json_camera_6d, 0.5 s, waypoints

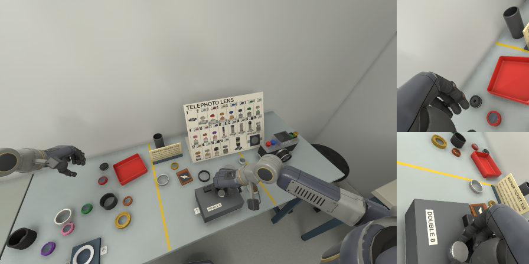R 91 239 624, 0 70 71, -96 -21 20, 13, tips 13 27 125, 16 65 125, 7 45 69, -10 42 62, -22 41 56. L -445 132 587, 0 70 71, -6 71 -70, 31, tips 15 -24 124, 21 -69 125, 4 -70 125, -12 -70 122, -28 -72 110. Base. Camera 702, 0 -71 -71
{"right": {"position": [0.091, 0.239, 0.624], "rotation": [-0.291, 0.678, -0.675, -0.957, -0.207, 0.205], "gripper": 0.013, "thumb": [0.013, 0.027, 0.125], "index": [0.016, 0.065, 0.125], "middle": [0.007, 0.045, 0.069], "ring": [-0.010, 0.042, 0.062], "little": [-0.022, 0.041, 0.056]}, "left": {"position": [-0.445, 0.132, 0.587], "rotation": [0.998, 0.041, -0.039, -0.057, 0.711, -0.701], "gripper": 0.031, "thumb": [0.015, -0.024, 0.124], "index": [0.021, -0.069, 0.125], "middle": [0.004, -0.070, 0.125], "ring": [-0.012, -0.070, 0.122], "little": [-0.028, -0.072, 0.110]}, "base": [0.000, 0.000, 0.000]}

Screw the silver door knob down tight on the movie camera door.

{"right": {"position": [0.091, 0.239, 0.623], "rotation": [-0.292, 0.678, -0.674, -0.957, -0.207, 0.206], "gripper": 0.019, "thumb": [0.006, 0.025, 0.124], "index": [0.023, 0.070, 0.125], "middle": [0.007, 0.045, 0.068], "ring": [-0.010, 0.042, 0.062], "little": [-0.021, 0.041, 0.055]}, "left": {"position": [-0.445, 0.132, 0.587], "rotation": [0.998, 0.041, -0.039, -0.057, 0.711, -0.701], "gripper": 0.031, "thumb": [0.015, -0.023, 0.125], "index": [0.021, -0.070, 0.125], "middle": [0.004, -0.071, 0.125], "ring": [-0.012, -0.070, 0.122], "little": [-0.028, -0.072, 0.110]}, "base": [0.000, 0.000, 0.000]}
